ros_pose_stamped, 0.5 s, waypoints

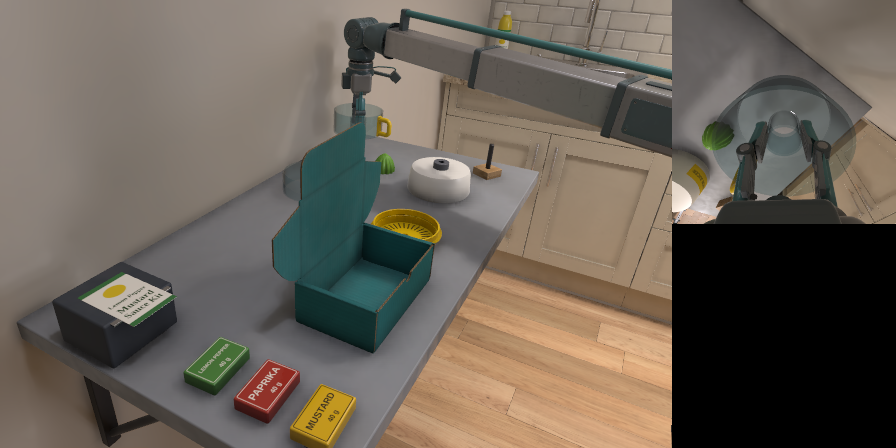R 965 -276 967, 1 0 -100, 59 -80 0, 42. Base. Camera 333 935 1408, 43 -76 -49, -86 -51 2
pose: {position: {x: 0.9651, y: -0.2757, z: 0.9670}, orientation: {x: 0.950, y: 0.313, z: 0.002, w: 0.001}}
gripper: {position: 0.0417}
base: {forward: 0.0000, left: 0.0000, turn_left: 0.000}

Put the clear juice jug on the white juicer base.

pose: {position: {x: 0.8582, y: -0.2303, z: 1.0015}, orientation: {x: 0.993, y: -0.118, z: 0.002, w: 0.001}}
gripper: {position: 0.0380}
base: {forward: -0.0002, left: 0.0000, turn_left: 0.000}
